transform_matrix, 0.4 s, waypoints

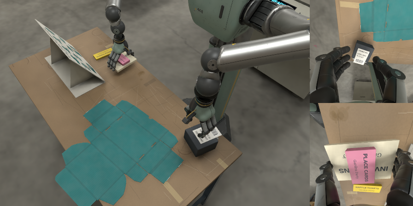R 402 -364 57, 0 0 -100, 100 8 0, 126, tips 0 -79 142, 23 84 140, 0 84 140, -23 84 140. L 502 313 264, -1 0 -100, 0 -100 0, 56, tips 0 38 145, 23 -36 147, 0 -36 147, -23 -36 147. Base. Camera 956 595 1053, -40 -47 -79, -77 64 1
right matrix: -0.077 0.997 -0.005 0.402 0.997 0.077 0.001 -0.364 0.002 -0.004 -1.000 0.057; gripper: 0.126; thumb: 0.000 -0.079 0.142; index: 0.023 0.084 0.140; middle: 0.000 0.084 0.140; ring: -0.023 0.084 0.140
left matrix: 1.000 -0.001 -0.006 0.502 -0.001 -1.000 0.000 0.313 -0.006 0.000 -1.000 0.264; gripper: 0.056; thumb: 0.000 0.038 0.145; index: 0.023 -0.036 0.147; middle: 0.000 -0.036 0.147; ring: -0.023 -0.036 0.147
base: 0.000 0.000 0.000

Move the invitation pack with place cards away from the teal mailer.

right matrix: -0.077 0.997 -0.003 0.406 0.997 0.077 -0.003 -0.463 -0.002 -0.004 -1.000 0.057; thumb: 0.000 -0.066 0.148; index: 0.023 0.076 0.144; middle: 0.000 0.076 0.144; ring: -0.023 0.076 0.144
left matrix: 1.000 0.000 -0.006 0.502 0.000 -1.000 0.000 0.313 -0.006 0.000 -1.000 0.264; thumb: 0.000 0.037 0.145; index: 0.023 -0.036 0.146; middle: 0.000 -0.036 0.146; ring: -0.023 -0.036 0.146
